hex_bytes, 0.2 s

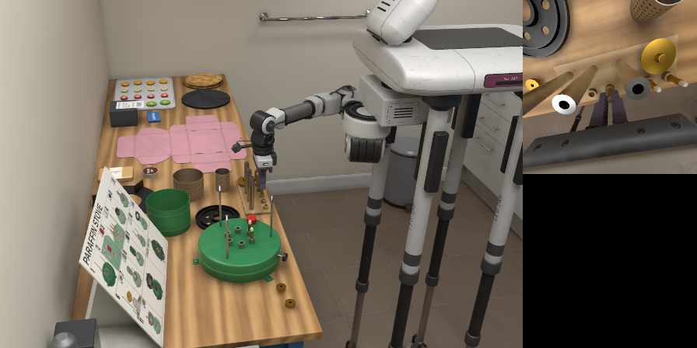R 14 932 1620, 0 100 0, -17 0 99, 9. Base. Camera 1768, 1 48 88, 100 -1 0

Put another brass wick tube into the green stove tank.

8087E6695800800800FFF800800800
